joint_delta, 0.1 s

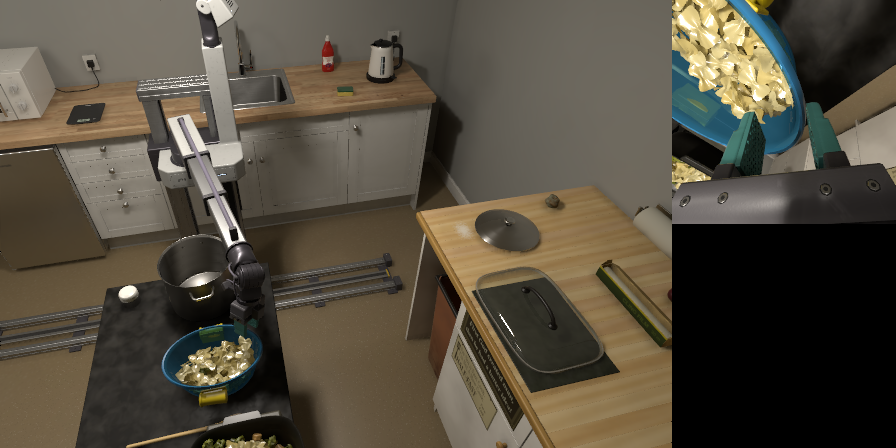R joints -13 232 232 -14 -82 -32, 927 158 991, 20 -19 -96, -70 66 -28, 43. Torso joints 696. Base. Camera 1758 237 2107, -73 17 -67, 23 97 0

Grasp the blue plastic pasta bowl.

T474 B500500500
